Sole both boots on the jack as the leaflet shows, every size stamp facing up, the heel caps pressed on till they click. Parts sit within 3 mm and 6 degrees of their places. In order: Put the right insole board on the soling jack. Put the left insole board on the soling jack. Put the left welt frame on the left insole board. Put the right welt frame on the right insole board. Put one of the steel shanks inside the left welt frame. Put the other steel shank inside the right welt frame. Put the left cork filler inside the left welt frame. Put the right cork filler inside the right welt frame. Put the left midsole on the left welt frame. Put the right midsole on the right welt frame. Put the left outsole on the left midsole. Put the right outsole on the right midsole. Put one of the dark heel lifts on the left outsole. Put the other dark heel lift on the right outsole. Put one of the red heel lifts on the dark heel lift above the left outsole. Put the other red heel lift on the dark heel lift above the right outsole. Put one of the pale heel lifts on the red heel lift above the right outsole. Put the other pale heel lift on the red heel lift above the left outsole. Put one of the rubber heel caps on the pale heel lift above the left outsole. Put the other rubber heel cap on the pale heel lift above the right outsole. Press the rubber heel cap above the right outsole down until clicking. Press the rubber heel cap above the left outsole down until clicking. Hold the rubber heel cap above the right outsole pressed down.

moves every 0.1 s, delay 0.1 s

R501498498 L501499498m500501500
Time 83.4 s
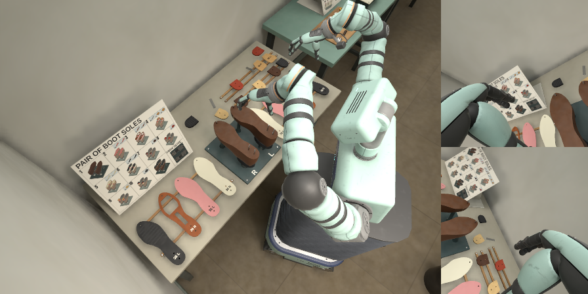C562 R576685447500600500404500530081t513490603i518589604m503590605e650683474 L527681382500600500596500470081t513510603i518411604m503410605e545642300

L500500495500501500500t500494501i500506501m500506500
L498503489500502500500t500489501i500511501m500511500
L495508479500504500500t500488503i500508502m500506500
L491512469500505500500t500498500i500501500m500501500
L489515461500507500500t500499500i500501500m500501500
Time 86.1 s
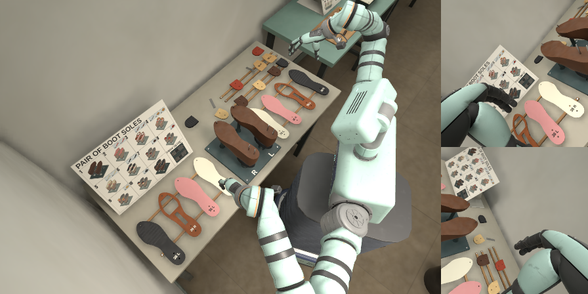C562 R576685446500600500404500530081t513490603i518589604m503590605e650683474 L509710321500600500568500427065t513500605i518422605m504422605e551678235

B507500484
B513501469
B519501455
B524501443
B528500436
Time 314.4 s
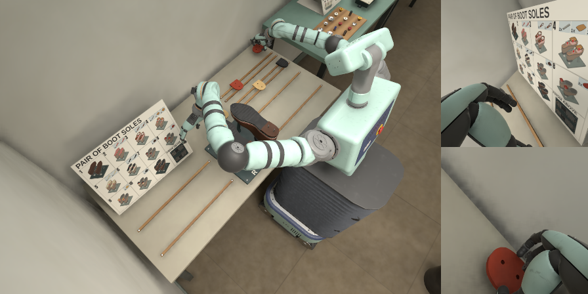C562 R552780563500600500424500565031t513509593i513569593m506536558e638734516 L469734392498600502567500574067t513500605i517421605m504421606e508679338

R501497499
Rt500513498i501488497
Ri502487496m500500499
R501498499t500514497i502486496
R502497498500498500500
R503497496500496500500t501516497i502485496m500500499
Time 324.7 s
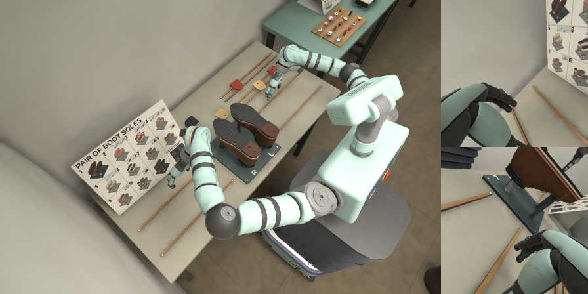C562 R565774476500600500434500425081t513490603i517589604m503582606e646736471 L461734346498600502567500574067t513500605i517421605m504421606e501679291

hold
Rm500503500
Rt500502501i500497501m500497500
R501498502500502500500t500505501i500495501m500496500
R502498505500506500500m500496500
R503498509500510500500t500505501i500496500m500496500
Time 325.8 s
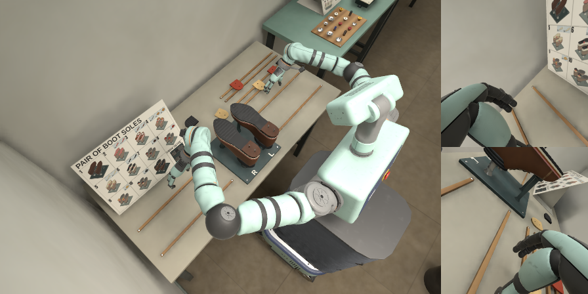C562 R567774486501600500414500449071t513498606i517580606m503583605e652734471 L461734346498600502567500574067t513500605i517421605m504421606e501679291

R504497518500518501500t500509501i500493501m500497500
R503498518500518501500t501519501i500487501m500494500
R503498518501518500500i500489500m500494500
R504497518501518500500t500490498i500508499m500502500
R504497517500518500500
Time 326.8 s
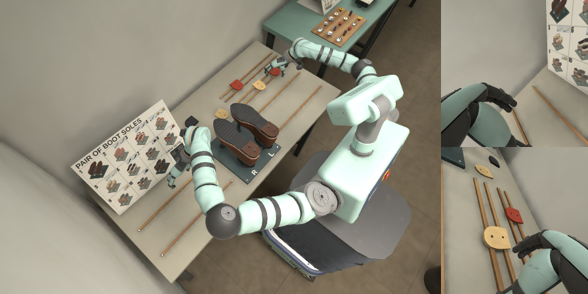C562 R569773506500600500401500516072t513497605i517581606m503582605e658730472 L461734346498600502567500574067t513500605i517421605m504421606e501679291

R503497516501518500500
R503498516501518500500
R503498516501518500500
R503498516501518500500
R503499514500517500500
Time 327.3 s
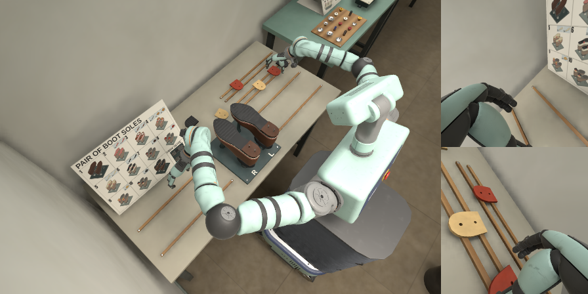C562 R571772516500600500413500549072t513497605i517581606m503582605e657728472 L461734346498600502567500574067t513500605i517421605m504421606e501679291

R503500512500515500500
R503501509501511500500
R502502505501507500500
R501501502
hold
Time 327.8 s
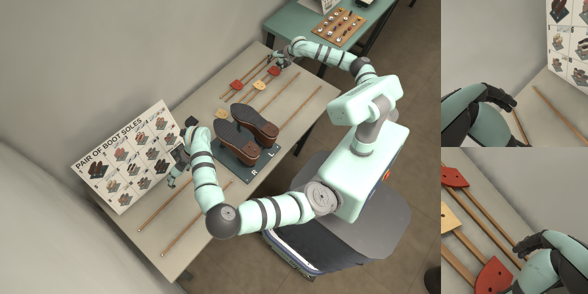C562 R572773521500600500425500567072t513497605i517581606m503582605e656729472 L461734346498600502567500574067t513500605i517421605m504421606e501679291

hold
R502505499
R504512500
R503516500500501501500
R502517499
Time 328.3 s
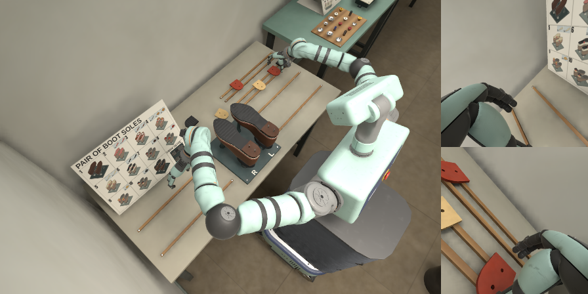C562 R573778522500600500426500567072t513497605i517581606m503582605e656731472 L461734346498600502567500574067t513500605i517421605m504421606e501679291

R501514499500500500500
R501508499
R501503499
hold
hold
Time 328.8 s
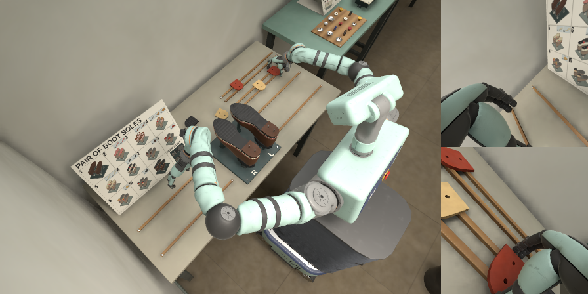C562 R573784522500600500426500567072t513497605i517581606m503582605e655733471 L461734346498600502567500574067t513500605i517421605m504421606e501679291

Rt500501500i500498500m500498500
Rt500503500i500496500m500496500
hold
Rt500503500
hold
Rt500506500i500496500m500498499
Rt500499500i500501500m500500499
Rt500502500i500498500m500499500
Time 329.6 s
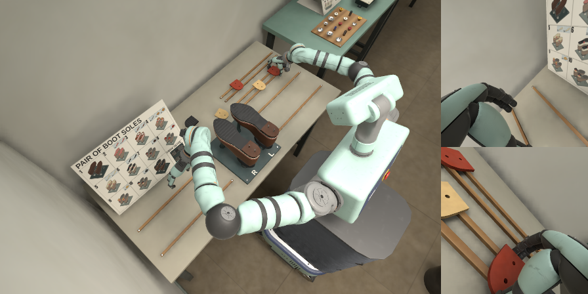C562 R573784522500600500426500567063t513501605i517577606m503577605e655733471 L461734346498600502567500574067t513500605i517421605m504421606e501679291

Rt500507500i500496500m500497500
Rt500510500i500493500m500496500
hold
Rt500510500i500493500m500495500
Rt500511500i500493500
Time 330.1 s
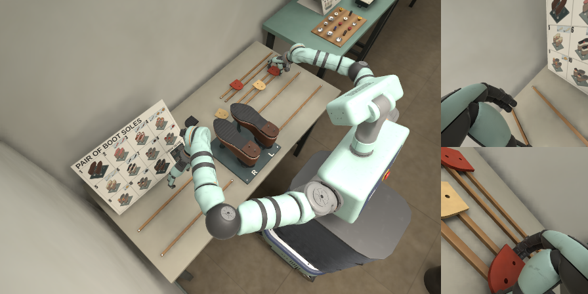C562 R573784522500600500426500567060t513502605i518575605m503576605e655733471 L461734346498600502567500574067t513500605i517421605m504421606e501679291

Rm500495500
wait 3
R500497499
R500491499
R500484497
R499478487
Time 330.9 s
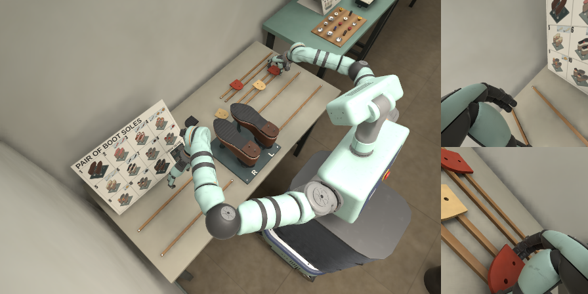C562 R573781522500600500426500567060t513502605i518575605m503576605e656732472 L461734346498600502567500574067t513500605i517421605m504421606e501679291

R497475476
R494474465
R492474458
R492475455499499500500
R492476453499498500500
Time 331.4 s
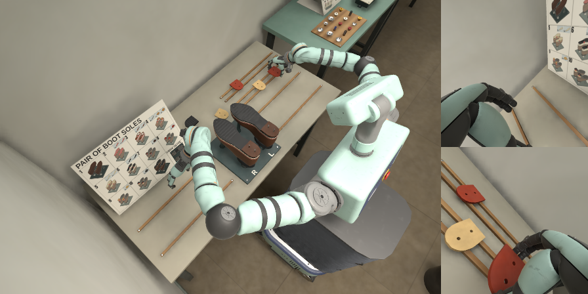C562 R569767502500600500426499567060t513502605i518575605m503576605e660726472 L461734346498600502567500574067t513500605i517421605m504421606e501679291

R492476453
R492476453500498500500
R492476453
R492475453499498500500
R492475453
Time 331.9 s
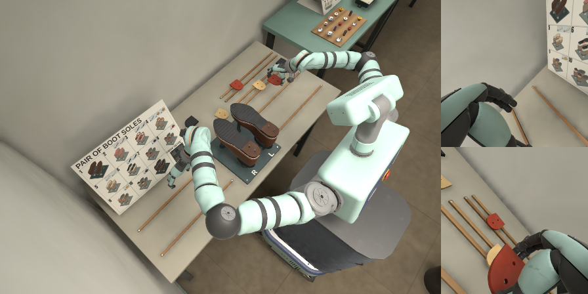C562 R565755477499600501424499565060t513502605i518575605m503576605e656721474 L461734346498600502567500574067t513500605i517421605m504421606e501679291

R492476453499498499500
R491476453
R491476452499498500500
R492476453
R492477453
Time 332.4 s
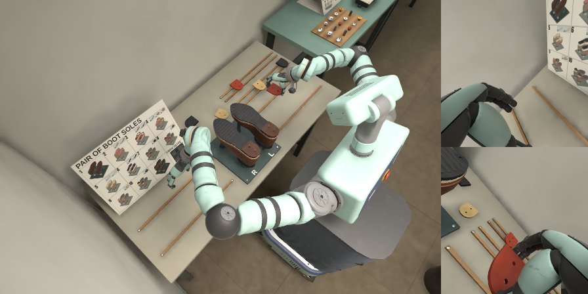C562 R560742451499600500422499563060t513502605i518575605m503576605e641713475 L461734346498600502567500574067t513500605i517421605m504421606e501679291

R492479452
R492480451
R491482451500501500500
R491484451500502500500
R491486451499502500500t501511500e456471477
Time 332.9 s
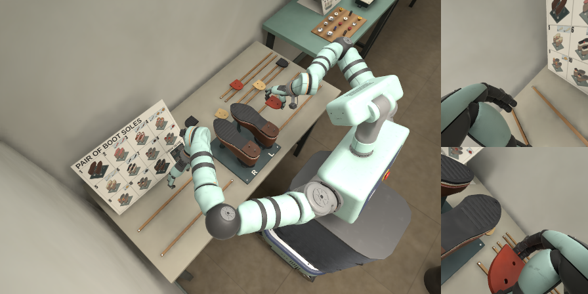C562 R555733424500600501423499564060t513502605i518575605m503576605e618695469 L461734346498600502567500574067t513500605i517421605m504421606e501679291

R491488451499502500500e458472473
R492492454499502500500e462476471
R494497459499502500500e467483471
R496502471
R498505484
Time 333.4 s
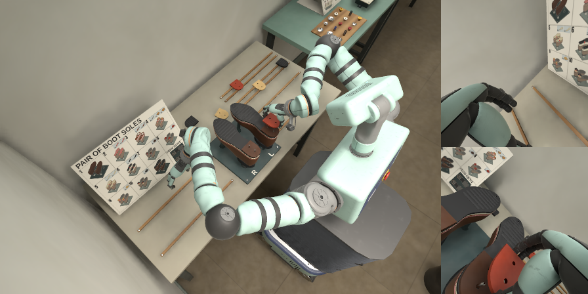C562 R550731401500600500425500567060t513502605i518575605m503576605e599683453 L461734345498600502567499574067t513500605i517421605m504421606e501679292

R500503494
hold
R502499500500501500500
hold
hold
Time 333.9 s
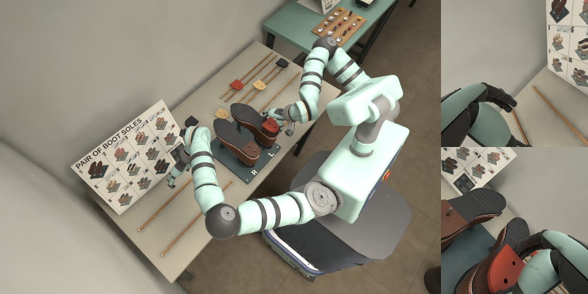C562 R550732400500600500426500567060t513502605i518575605m503576605e597682452 L461734345498600502567499574067t513500605i517421605m504421606e501679291

R501501500501500500500
R501503500502500499500
R502504500502500499500
R502504500
R501504499
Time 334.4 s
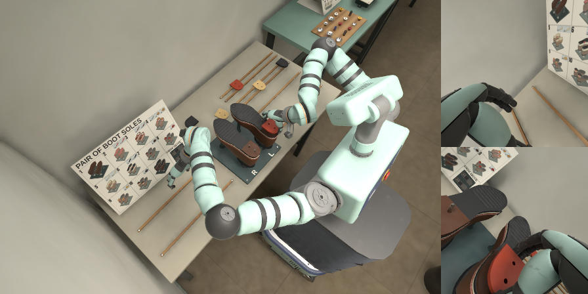C562 R550734400501600503426499567060t513502605i518575605m503576605e596682451 L461734345498600502567499574067t513500605i517421605m504421606e501679291

R501503500
R502501500
hold
R501499500
hold
hold
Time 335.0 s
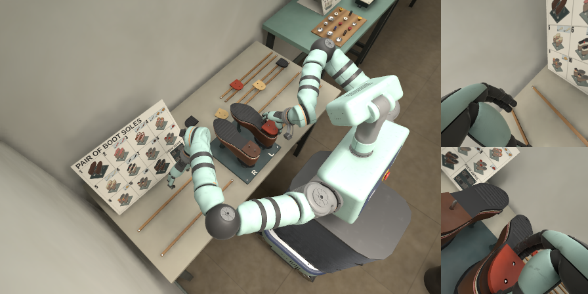C562 R550735400501600503426499567060t513502605i518575605m503576605e595684451 L461734345498600502567499574067t513500605i517421605m504421606e501679291

hold
R502499500
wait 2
R502501501
R502504501
R502505500
R501504500
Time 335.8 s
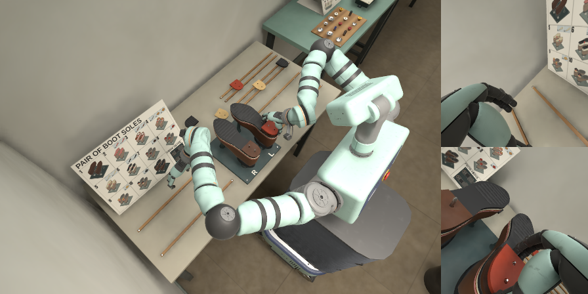C562 R550738400501600503426499567060t513502605i518575605m503576605e595685451 L461734345498600502567499574067t513500605i517421605m504421606e501679291

R501502500
hold
hold
Rt500509500i500495500m500497499
Rt500503500i500498500m500499500
Rt500499500i500501500m500501500
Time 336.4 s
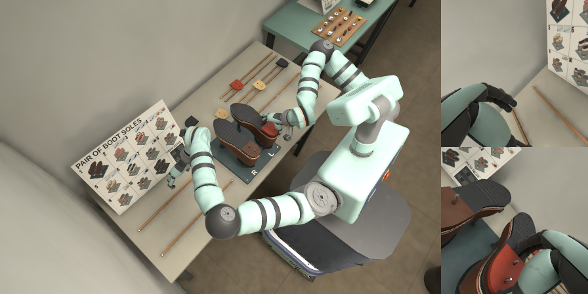C562 R550738400501600502426499567061t513502605i518575605m503576605e595685451 L461734345498600502567499574067t513500605i517421605m504421606e501679291

Rt500499500i500501500m500501500
Rt500498500i500502500m500502500
Rt500498500i500503500m500503500
Rt500496500i500505500m500505500
Rt500497500
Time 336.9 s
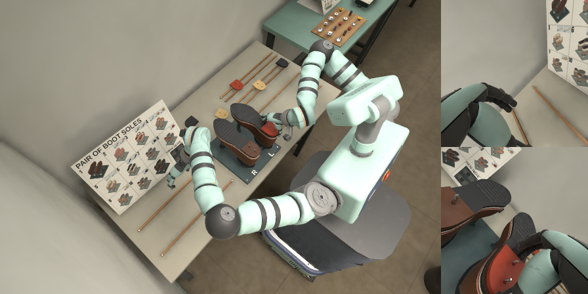C562 R550738400501600503426499567067t513499604i518578605m503579605e595685451 L461734345498600502567499574067t513500605i517421605m504421606e501679291

hold
hold
R502497500
R502491500
R501484499e502495500
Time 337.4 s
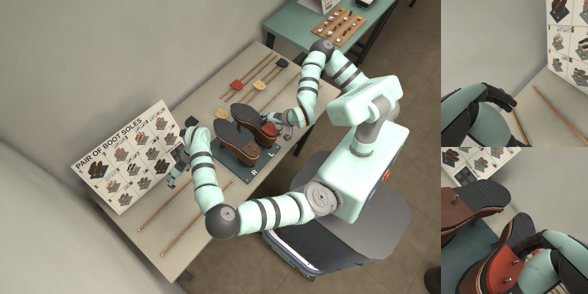C562 R550738400501600503426499567073t513496604i518582605m503582605e595685451 L461734345498600502567499574067t513500605i517421605m504421606e501679291

R501482499e503493500
R501483500e503493499
R501488500
hold
R502499500
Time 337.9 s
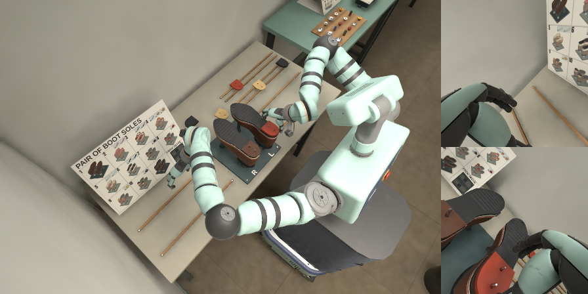C562 R550731400501600502426499567073t513496604i518582605m503582605e597681451 L461734345498600502567499574067t513500605i517421605m504421606e501679292

hold
R501498501
R500496507500499500500
R498495515
R494496528500498500500
R490498540500496500500e520533527
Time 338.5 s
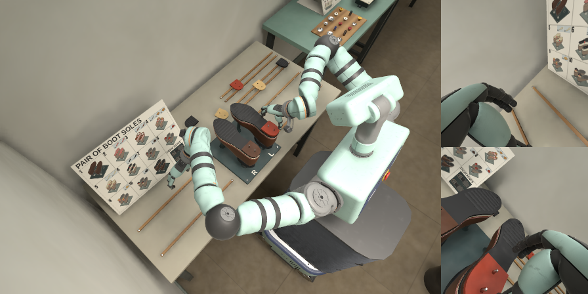C562 R548729407502600503425500566073t513496604i518582605m503582605e601684456 L461734345498600502567499574067t513500605i517421605m504421606e501679292

R488504547500495500500e522545528
R488510550500495501500e523549524
R488514550500496501500t499500500e523547519
R488518549e520544513
R488520547
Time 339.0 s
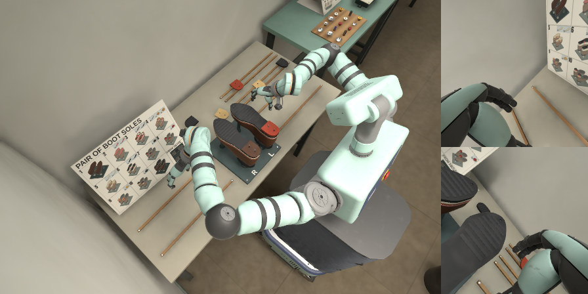C562 R541735431502600501420501560073t513496604i518582605m503582605e611704467 L461734346498600502567499574067t513500605i517421605m504421606e501679291

R487522546
R487524546500502501500
R487525545500504502500
R487525544500505502500
R486525544500505501500
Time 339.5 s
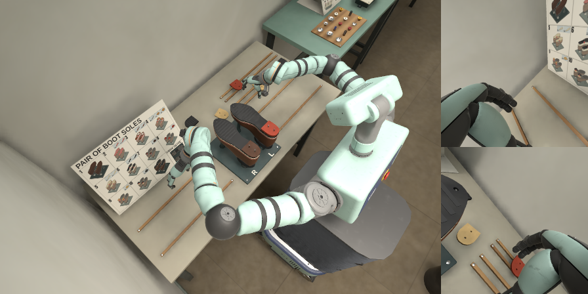C562 R533750460501600501423501564073t512496604i518582605m503582605e619723469 L461734346498600502567499574067t513500605i517421605m504421606e501679291

R486525544500506501500
R486525544500506501500
R486524544500505501500
R487523544501504501500
R488523541501503502500
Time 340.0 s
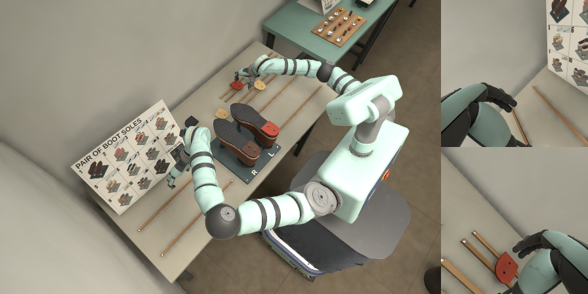C562 R525764485502600500429502571073t512496604i518582605m503582605e615729466 L461734346498600502567500574067t513500605i517421605m504421606e501679291

R489521536500502502500
R492517524
R495512513501501501500
R498505504
R500499500
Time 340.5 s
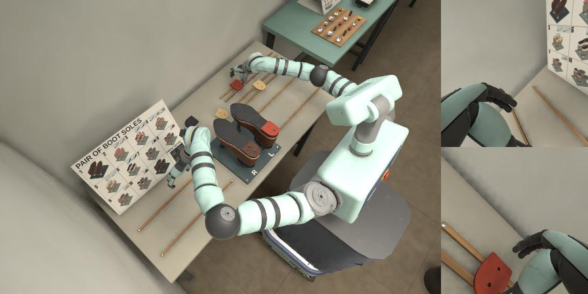C562 R521774497501600500431501572073t512496604i518582605m503582605e610731463 L461734346498600502567499574067t513500605i517421605m504421606e501679291

hold
R501498499
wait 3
R501498498
hold
R501498499
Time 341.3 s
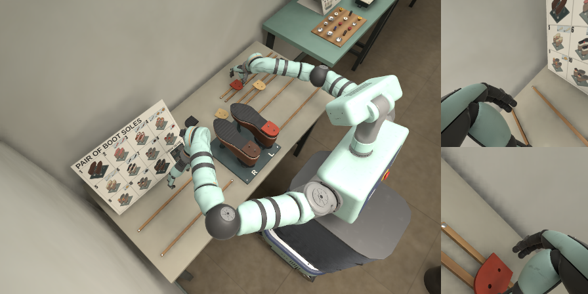C562 R520774497501600500431500572073t512496604i518582605m503582605e610731463 L461734345498600502567499574067t513500605i517421605m504421606e501679291

hold
hold
R501505500
R501512500
R501516499
R502517499
